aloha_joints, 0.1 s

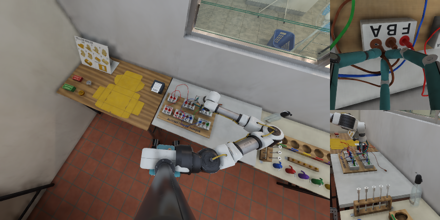R joints 85 71 -105 128 68 -55 20, 517 -244 112, 27 25 -93, 69 62 36, 6, tips 0 -14 200, 6 3 200, -6 3 200. Torso joints 412. Base. Camera 42 -6 1109, 36 3 -93, 8 -100 -1
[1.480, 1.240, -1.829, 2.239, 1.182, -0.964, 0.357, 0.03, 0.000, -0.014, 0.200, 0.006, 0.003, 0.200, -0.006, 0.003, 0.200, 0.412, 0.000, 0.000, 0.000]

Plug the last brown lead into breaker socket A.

[1.476, 1.231, -1.827, 2.226, 1.178, -0.960, 0.357, 0.00, 0.000, -0.006, 0.198, 0.003, -0.002, 0.198, -0.003, -0.001, 0.198, 0.412, 0.000, 0.000, 0.000]
